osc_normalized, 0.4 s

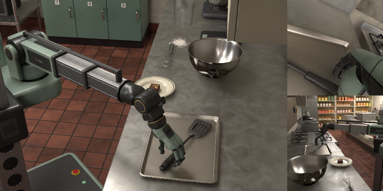R 240 -760 36, -1 14 -99, 29 -95 -14, 50, tips 15 14 125, 21 79 125, 4 80 125, -13 80 122. Camera -497 -1685 1073, 47 69 -55, 82 -58 -2

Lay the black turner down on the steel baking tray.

[-0.046, 0.186, 0.412, 0.000, 0.000, 0.000, -0.39, 0.000, -0.024, 0.000, 0.000, 0.026, 0.000, 0.000, 0.030, 0.000, 0.000, 0.027, 0.000]
